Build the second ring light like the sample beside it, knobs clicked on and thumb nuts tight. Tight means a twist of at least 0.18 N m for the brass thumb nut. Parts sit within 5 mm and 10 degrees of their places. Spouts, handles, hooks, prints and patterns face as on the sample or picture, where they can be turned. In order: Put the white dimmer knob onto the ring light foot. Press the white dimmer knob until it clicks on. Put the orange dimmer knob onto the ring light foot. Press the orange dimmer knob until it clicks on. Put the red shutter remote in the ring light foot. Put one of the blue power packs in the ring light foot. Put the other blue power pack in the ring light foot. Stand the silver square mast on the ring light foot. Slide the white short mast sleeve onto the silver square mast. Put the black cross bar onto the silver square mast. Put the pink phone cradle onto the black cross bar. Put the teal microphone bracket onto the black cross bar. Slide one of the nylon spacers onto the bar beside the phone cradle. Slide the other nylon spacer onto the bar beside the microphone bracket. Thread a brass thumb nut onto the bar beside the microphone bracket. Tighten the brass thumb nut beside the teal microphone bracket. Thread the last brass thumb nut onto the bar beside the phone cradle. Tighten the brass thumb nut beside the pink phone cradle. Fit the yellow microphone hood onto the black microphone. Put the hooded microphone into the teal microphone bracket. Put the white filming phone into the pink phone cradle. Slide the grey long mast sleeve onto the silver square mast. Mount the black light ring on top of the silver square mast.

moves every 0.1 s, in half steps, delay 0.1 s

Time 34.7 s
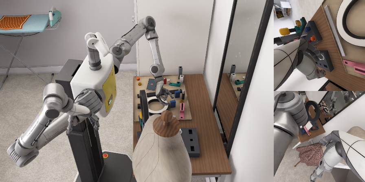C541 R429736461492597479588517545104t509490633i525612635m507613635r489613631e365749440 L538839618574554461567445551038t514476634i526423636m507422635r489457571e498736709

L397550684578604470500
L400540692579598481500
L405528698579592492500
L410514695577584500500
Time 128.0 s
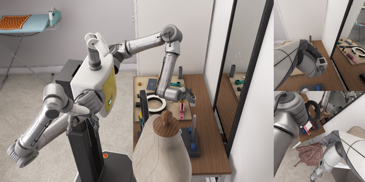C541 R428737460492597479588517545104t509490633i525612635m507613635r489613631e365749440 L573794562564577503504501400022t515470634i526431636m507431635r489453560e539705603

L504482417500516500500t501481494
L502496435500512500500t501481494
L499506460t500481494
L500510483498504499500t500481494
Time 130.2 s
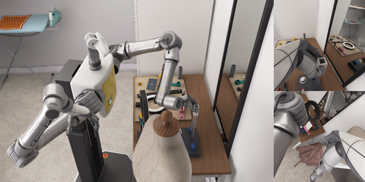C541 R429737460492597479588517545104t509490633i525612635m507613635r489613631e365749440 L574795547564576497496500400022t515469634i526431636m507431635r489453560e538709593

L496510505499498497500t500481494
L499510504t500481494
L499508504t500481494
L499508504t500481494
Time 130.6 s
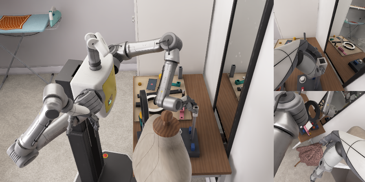C541 R429737460492597479588517545104t509490633i525612635m507613635r489613631e365749440 L574798547565576497497500400022t515469634i526431636m507431635r489453560e539711592

L497510503t500481494
L497510503t500481494
L499508504t500481494
L499508504t500481495
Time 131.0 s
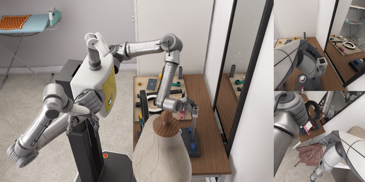C541 R429737460492597479588517545104t509490633i525612635m507613635r489613631e365749440 L573800548565576497497500400022t515469634i526431636m507431635r489453560e539712591

L499508504t500481495
L497508503t500481494
L497506501t500481494
L499504502t500481494
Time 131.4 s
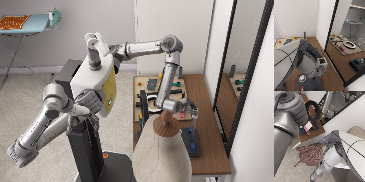C541 R429737460492597479588517545104t509490633i525612635m507613635r489613631e365749440 L573802548565576497497500400022t515469634i526431636m507431635r489453560e539713591

Lt500481494
Lt500481494
Lt500481494
Lt500481494
L497500503t500481494
L497510503t500481494
L497522501t500481495
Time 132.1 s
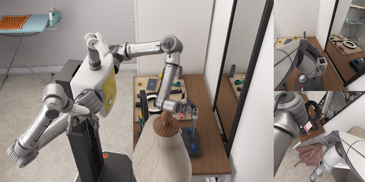C541 R429737460492597479588517545104t509490633i525612635m507613635r489613631e365749440 L573803548565576497496500400022t515469634i526431636m507431635r489453560e540714591

L499542502t500481495
L499560504t500481494
L499570504498500499500t500481494e506552477
L499572504t500481494
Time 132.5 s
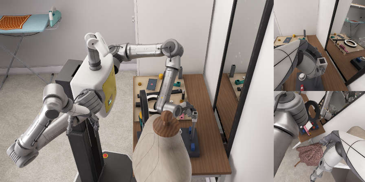C541 R429737460492597479588517545104t509490633i525612635m507613635r489613631e365749440 L574813548565576498497500400022t515469634i526431636m507431635r489453560e541723588

L499572502t500481494
L497572503t500481494
L499572504t500481494
L497572503t500481494
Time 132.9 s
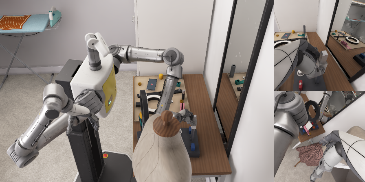C541 R429737460492597479588517545104t509490633i525612635m507613635r489613631e365749440 L574829548565576497497499400022t515469634i526431636m507431635r489453560e542735585

L499572502t500481495
L499570502t500481495
L497570501t500481494e501576498
L497564503t500481494e503576510
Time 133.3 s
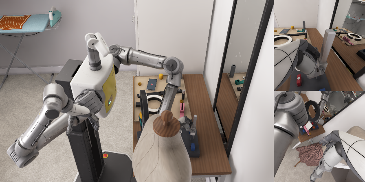C541 R429737460492597479588517545104t509490633i525612635m507613635r489613631e365749440 L574844548565576497497499400022t515469634i526431636m507431635r489453560e543749583

L499552504498500499500t500481494
L499536504t500481494
L497522501t500481494
L497514501t500481495
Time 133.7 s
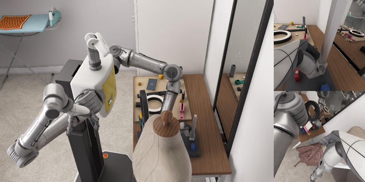C541 R429737460492597479588517545104t509490633i525612635m507613635r489613631e365749440 L574855548566575497497499400022t515469634i526431636m507431635r489453560e542758583

L499506502t500481495
Lt500481494
Lt500481494
Lt500481494
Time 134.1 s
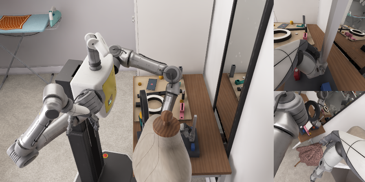C541 R429737460492597479588517545104t509490633i525612635m507613635r489613631e365749440 L574856548566575497497499400022t515470634i526431636m507431635r489453560e542759583

Lt500486496i499508497m499506498
Lt500495499i500503499m500502499
Lt500501500i500499500m500499500
hold
Li500499500m500499500
Lt500501500i500499500m500499500
Lt500503500i500497500m500497500
Lt499506500i499493500m500494500r500501503
Lt499505500r500501506
